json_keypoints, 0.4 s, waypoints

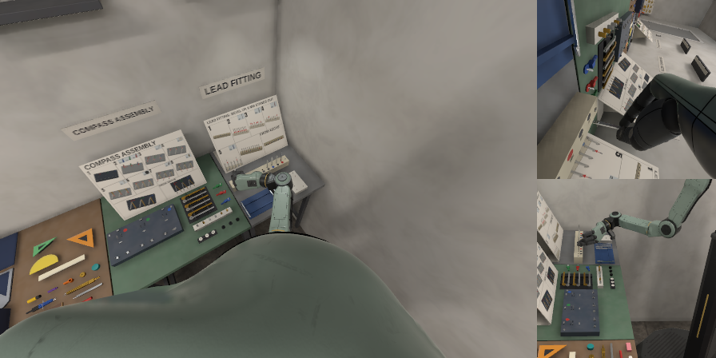R 589 304 906, 60 69 -40, -71 70 14, 0, tips 19 47 149, 22 66 150, 8 53 77, -13 51 69. Base. Head 14 56. Camera 99 18 1689, 54 14 -83, 25 -97 0
{"arm": {"points": [516.9, 220.9, 954.9, 596.1, 296.6, 905.0, 582.0, 310.5, 907.7], "thumb": [19.4, 46.5, 148.6], "index": [22.0, 66.4, 150.2], "middle": [8.2, 53.3, 77.2], "ring": [-13.4, 51.2, 68.8]}, "base": [0.0, 0.0, 0.000], "head": [0.250, 0.980]}

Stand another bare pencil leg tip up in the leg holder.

{"arm": {"points": [517.0, 220.5, 952.0, 596.4, 295.7, 901.5, 582.2, 309.8, 904.3], "thumb": [20.5, 51.2, 147.3], "index": [22.8, 60.7, 148.4], "middle": [8.2, 52.9, 79.7], "ring": [-13.4, 50.9, 70.1]}, "base": [-0.2, 0.0, 0.000], "head": [0.247, 0.980]}
